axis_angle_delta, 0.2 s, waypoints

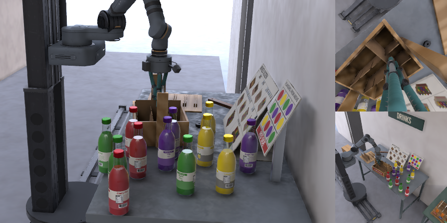R 456 -250 101, 0 0 -100, -17 98 0, 7. Base. Camera 621 -2045 660, -7 95 -31, 100 8 3

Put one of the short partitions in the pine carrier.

position: 0.0 0.0 -2.2; rotation: 0.71 0.62 -0.34 0.3; gripper: 0.0
